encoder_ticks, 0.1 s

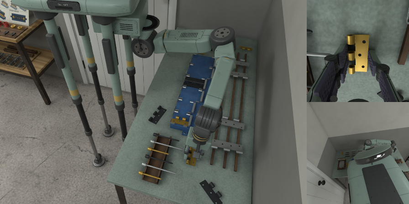R joints 9 107 99 97 70 79 -6, 493 -441 21, -7 1 -100, 99 -12 -7, 36. Torso joints 606. Base. Camera 412 -936 869, -10 66 -75, 99 15 0
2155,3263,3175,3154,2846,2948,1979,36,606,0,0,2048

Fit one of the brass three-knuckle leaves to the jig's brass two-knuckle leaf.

2141,3291,3151,3162,2818,2963,1936,26,606,0,0,2048
